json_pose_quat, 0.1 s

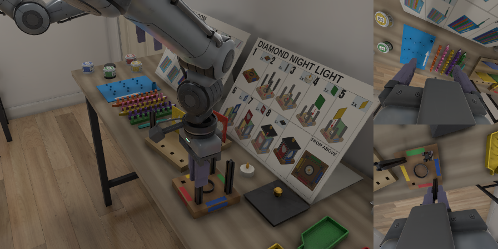R 339 -497 99, 0 0 -100, -22 -97 0, 13. L 591 58 203, 0 0 -100, 0 -100 0, 94. Base. Camera -36 -915 592, 53 65 -54, 77 -63 0
{"right": {"position": [0.339, -0.497, 0.099], "rotation": [0.001, 0.994, -0.113, 0.001], "gripper": 0.013}, "left": {"position": [0.591, 0.058, 0.203], "rotation": [0.000, -1.000, 0.000, 0.000], "gripper": 0.094}, "base": [0.000, 0.000, 0.000]}

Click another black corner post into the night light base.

{"right": {"position": [0.339, -0.496, 0.097], "rotation": [0.001, 0.994, -0.113, 0.002], "gripper": 0.000}, "left": {"position": [0.591, 0.057, 0.203]}}
